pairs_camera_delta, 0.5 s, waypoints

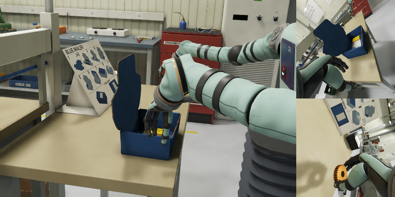R 102 -115 1715, 3 80 60, -98 -10 19, 41, tips 14 11 105, 18 65 105, 4 64 105. L 25 93 776, -5 96 29, 46 28 -84, 40, tips 12 -13 105, 18 -66 105, 3 -66 105. Base. Camera 1255, 4 -96 -29

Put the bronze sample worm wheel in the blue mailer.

R: position x=+0 y=-8 z=-7 rotation rx=-0.2 ry=+0.2 rz=+0.2 grip=-15 thumb thumb_x=+1 thumb_y=+28 thumb_z=-7 index index_x=-1 index_y=-18 index_z=-4 middle middle_x=+0 middle_y=-12 middle_z=-3 | L: position x=+0 y=+0 z=+0 rotation rx=+0.3 ry=+0.1 rz=-0.2 grip=+1 thumb thumb_x=+0 thumb_y=+0 thumb_z=+0 index index_x=+0 index_y=+1 index_z=+1 middle middle_x=+0 middle_y=+0 middle_z=+0 | base forward=+0 left=+0 turn_left=+0.0
